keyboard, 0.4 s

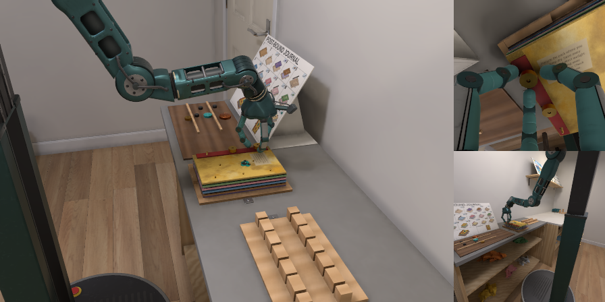R 87 555 1025, 0 100 -1, -70 -1 -72, 34, tips 0 -25 152, 22 12 152, -22 13 152. Base. Camera 630, 0 49 87, 100 0 0

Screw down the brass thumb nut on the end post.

> w2 q51 x9 thumb 0 5 0 index -4 -3 0 middle 4 -2 0
